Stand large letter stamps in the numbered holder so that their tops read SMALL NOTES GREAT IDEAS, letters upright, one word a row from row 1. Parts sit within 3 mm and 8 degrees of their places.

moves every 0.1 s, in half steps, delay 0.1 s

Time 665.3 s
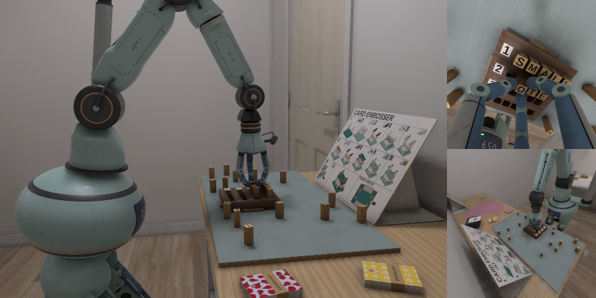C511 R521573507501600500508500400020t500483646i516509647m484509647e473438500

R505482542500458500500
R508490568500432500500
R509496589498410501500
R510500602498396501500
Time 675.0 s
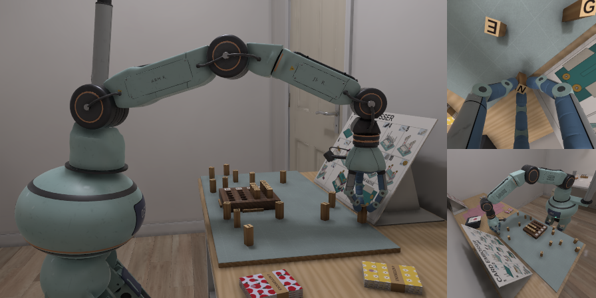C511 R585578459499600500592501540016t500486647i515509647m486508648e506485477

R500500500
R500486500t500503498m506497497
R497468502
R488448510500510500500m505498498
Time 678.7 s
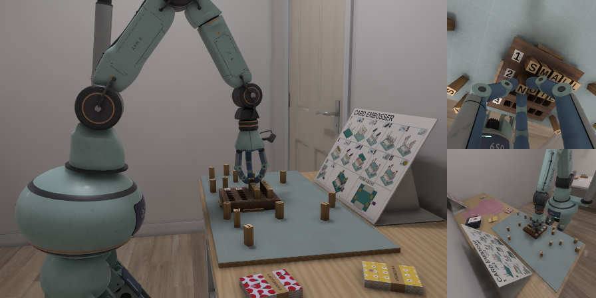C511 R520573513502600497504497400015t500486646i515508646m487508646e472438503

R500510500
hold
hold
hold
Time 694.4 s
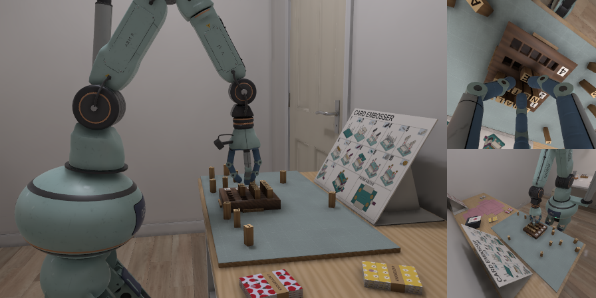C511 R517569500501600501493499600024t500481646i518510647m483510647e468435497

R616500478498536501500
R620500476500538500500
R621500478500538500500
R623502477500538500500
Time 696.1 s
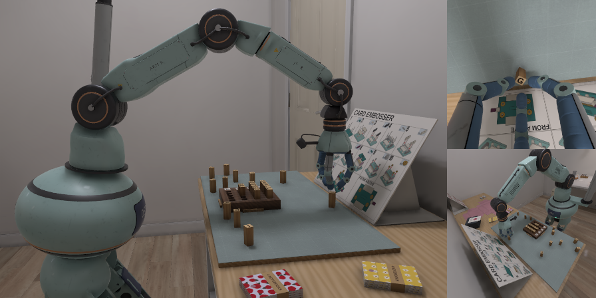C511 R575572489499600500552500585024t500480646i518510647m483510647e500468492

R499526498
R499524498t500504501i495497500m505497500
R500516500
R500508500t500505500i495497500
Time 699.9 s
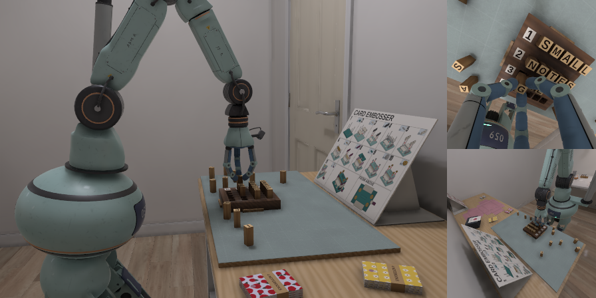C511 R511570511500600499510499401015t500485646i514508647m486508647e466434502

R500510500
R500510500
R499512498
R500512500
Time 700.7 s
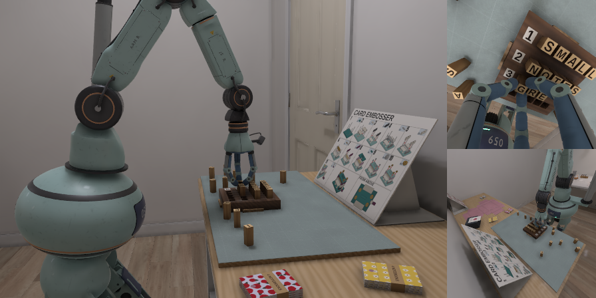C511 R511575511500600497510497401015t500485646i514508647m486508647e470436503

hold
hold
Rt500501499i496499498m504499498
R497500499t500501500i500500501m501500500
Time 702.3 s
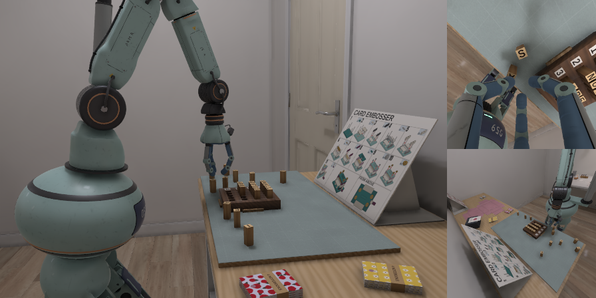C511 R492570529500600499546499411026t500479646i518511647m482510647e458430508

R494506506
hold
R500500500
hold
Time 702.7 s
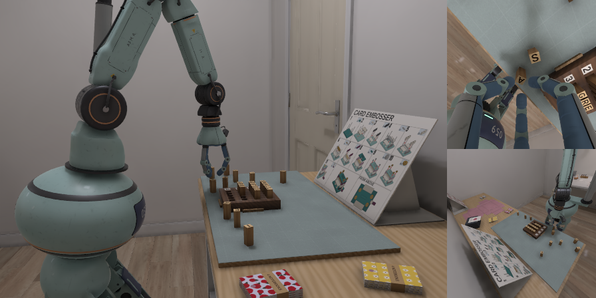C511 R490571531499600499550500414025t500479646i518510647m482510647e459431509

R500502500
R500514500
R500524500
R500526500
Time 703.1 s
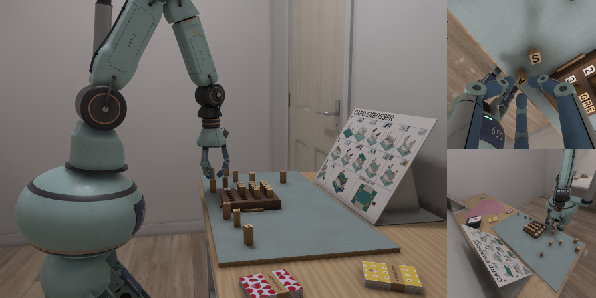C511 R490573531499600500550500413025t500479646i517510647m482510647e460431510

R500524500t500505500i495497500m505497500
R500516500
R500508500t500505500
Rt500505500i497498499m503498499
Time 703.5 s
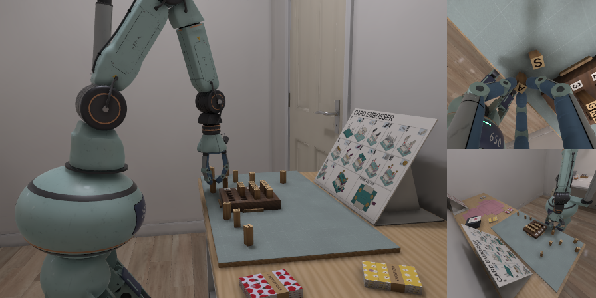C511 R490578531499600500550500413018t500483647i514509647m485509647e464434512

Rt500502499i496497498m505497498
Rt500503498i493496496m507496496
R500498500
R500486500
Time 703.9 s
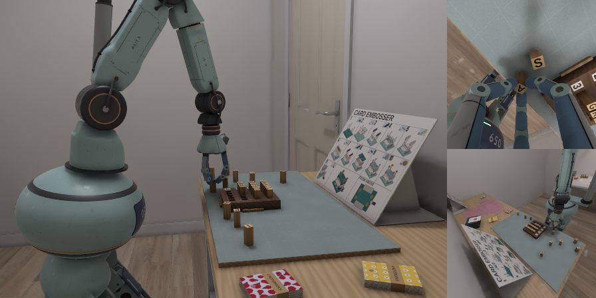C511 R490578531499600500550500413016t500484646i514508647m486508647e464434512

R502468499500498500500t500504498i494498497
R504450495500488500500
R509440487500472500500
R516446476500446500500
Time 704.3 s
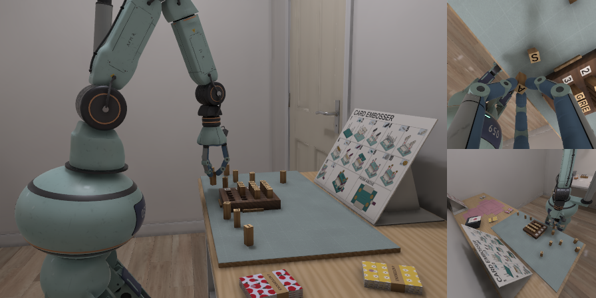C511 R491569530499600500556500417016t500484646i514508646m486508647e459431509

R522458464500422500500
R530474457498406501500
R532488454498396501500
R532496454500392500500
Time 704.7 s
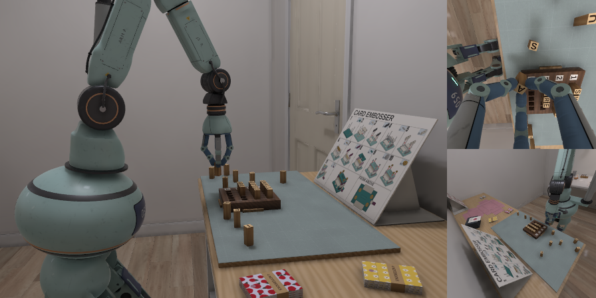C511 R496562522499600500594501465016t500484646i514508646m486508647e452427503

R530500455500394500500
R532500454497394499500
R532500454497392499500
R530500455500394500500
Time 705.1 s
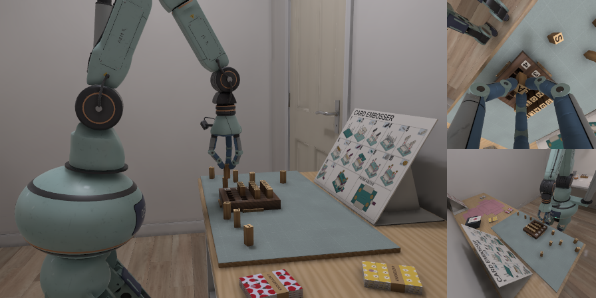C511 R503561512499600500591501542016t500484646i514508646m486508647e454427500

R531500452500392500500
R531500452500394500500
R530500455500396500500
R526500462499412498500m507498498
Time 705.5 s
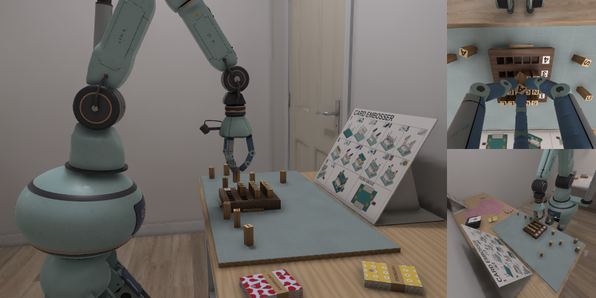C511 R510561501499600501532500595016t500484646i514508646m486508647e458429497

R518502472499434498500
R509508485498460501500
R505516492498482501500
R502528499
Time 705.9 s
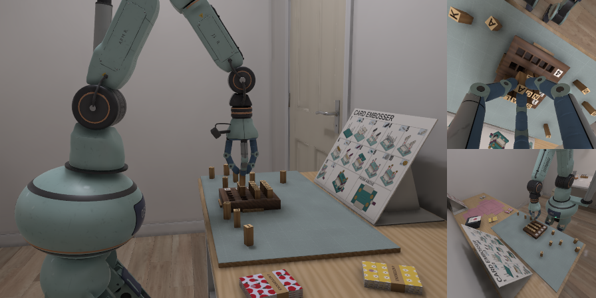C511 R513562496498600500490500600016t500484646i514508646m486508647e461430495

R500538500
R500532500
R500520500
R500510500
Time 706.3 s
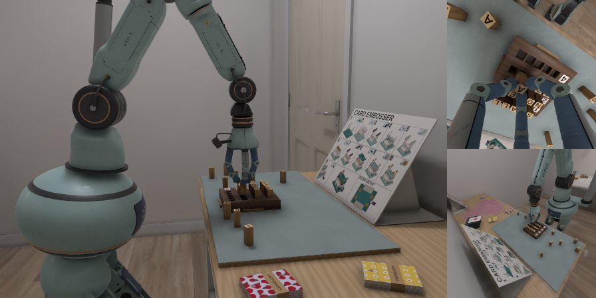C511 R513569496498600500490500599016t500484646i514508646m486508647e466433495

hold
hold
hold
R498502501502498496500
R498502501506494491500
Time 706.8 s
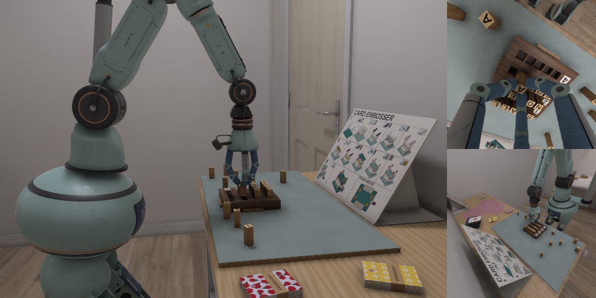C511 R513570496499600500489500599016t500484646i514508646m486508647e467434495

R497504499505494492500
R499508498502498496500
R500510500t500503499i494498498m507497496
R501510502
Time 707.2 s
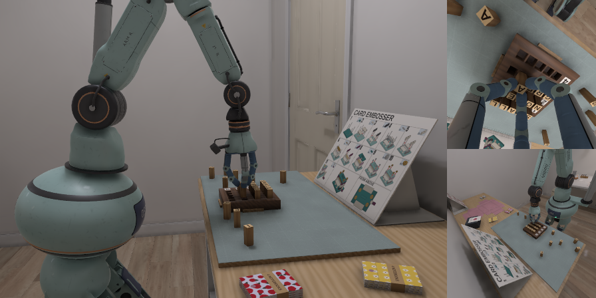C511 R513571496503600503487497599016t500484646i514508646m486508647e467433495

R500512500
R500512500
R500510500
R500510500
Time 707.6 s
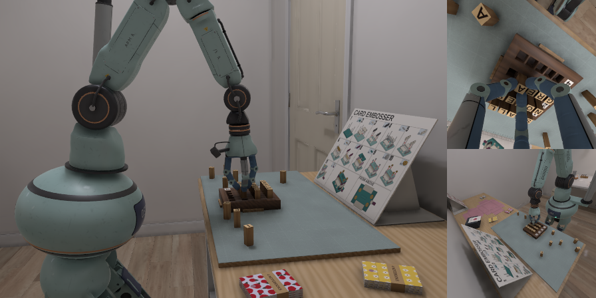C511 R513574496503600503487497599016t500484646i514508647m486508647e469435495

R500508500
R500504500
hold
hold
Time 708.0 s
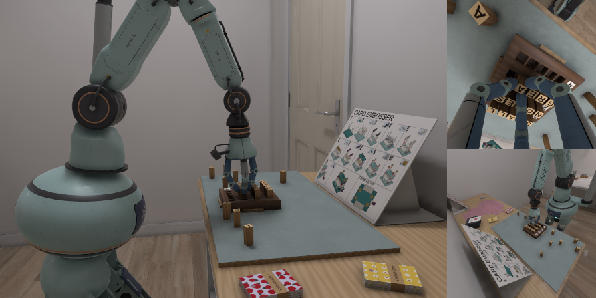C511 R513575496503600503487498599016t500484646i514508647m486508647e470436495

R498500501t500502499i495499498m505498498
R497498499t500501499i498500499m502499499
R499492498t500499500i501501500m499501500
R498484501t500497500i503502500m497502500
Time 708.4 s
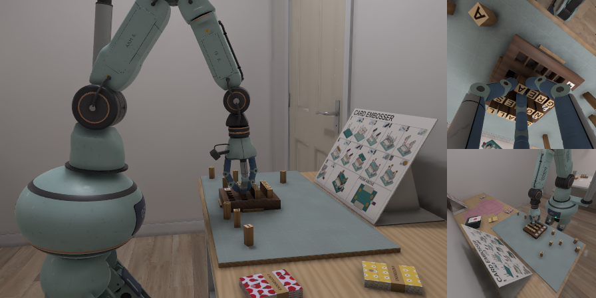C511 R513575496503600503487498599017t500484646i514508647m486508647e470435495

R498476508500498500500t500496500
R498474520500496500500t500498500i502501500
R495480548498488501500t500499500i502501500
R490490577498482501500t500499500m499500500
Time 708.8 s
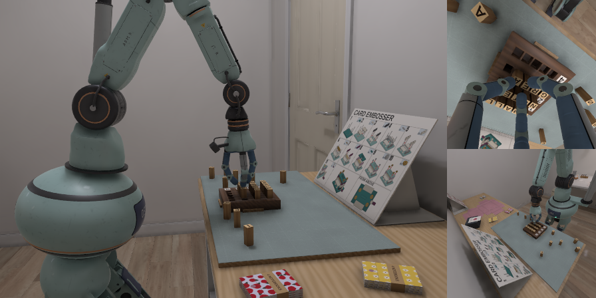C511 R512570499503600503484498599023t500481646i517510647m483510647e466433495

R487496603498476501500
R485498614500474500500
R483500619500472500500
R485502621501472502500
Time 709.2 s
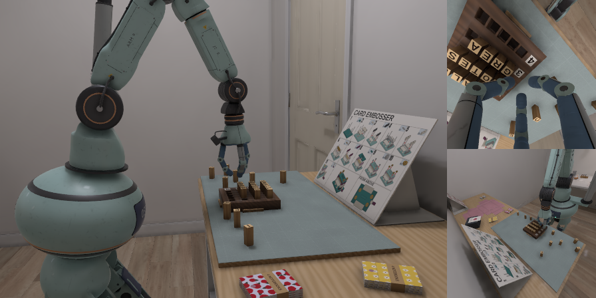C511 R509569522503600501466499594025t500480646i518511647m482510647e464433504

R485502621499472503500
R484500624499472503500
R484500624501472502500
R485502621501472502500
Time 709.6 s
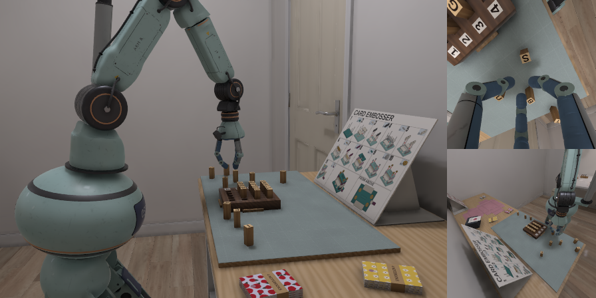C511 R506569549501600500447500585025t500480646i518511647m482510647e465436515

R485502618499472503500
R484502617501474502500
R485504607501476502500
R489508590501480502500
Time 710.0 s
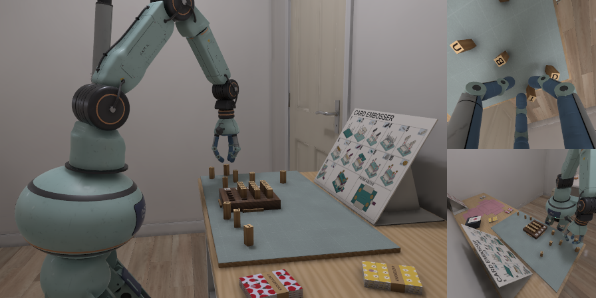C511 R503569575500600500431500572025t500480646i518511647m482510647e465441529

R494512558500486500500
R497510528
R498506508503498501500
hold
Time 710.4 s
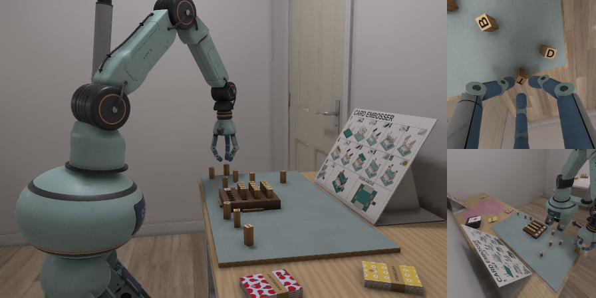C511 R502572586499600499425500566025t500480646i518511647m482510647e466447537

R500500500500500500500
hold
hold
R502512499
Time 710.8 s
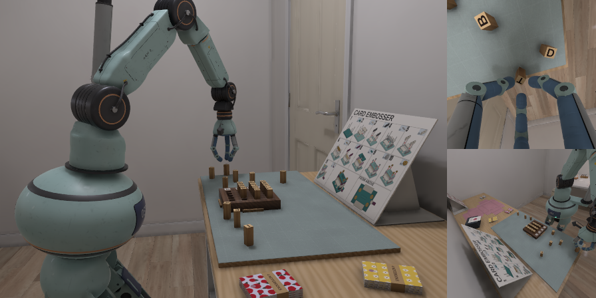C511 R502572586499600499424500566025t500480646i518511647m482510647e466447537

R502524499
R502528499
R500524500t500504501i495497500m505498500
R500516500
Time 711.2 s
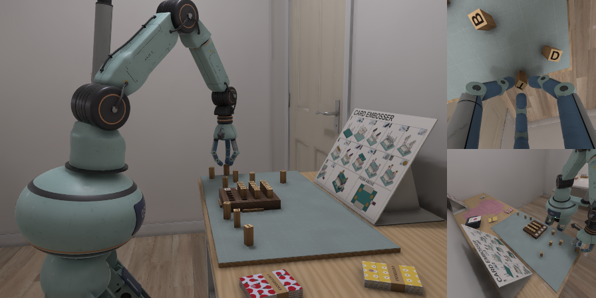C511 R502576586499600499425500566025t500480646i518511647m482510647e468449539

R500508500t500504500i495497500m505497500
Rt500506500i495497500m505497500
Rt500502499i497498498m503498498
Rt500505498i493496496m507496496
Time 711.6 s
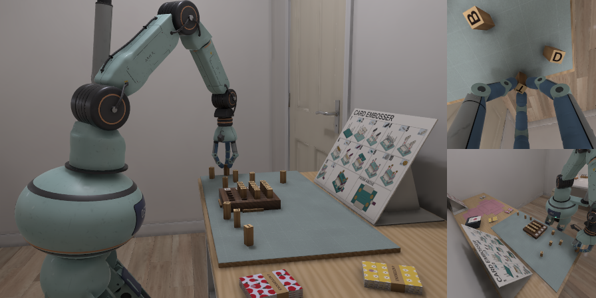C511 R502578586499600499425500566016t500484647i514508648m486508648e468450540

R500500500
R500486500
R501468497t500504498m506497497
R502450485500504500500
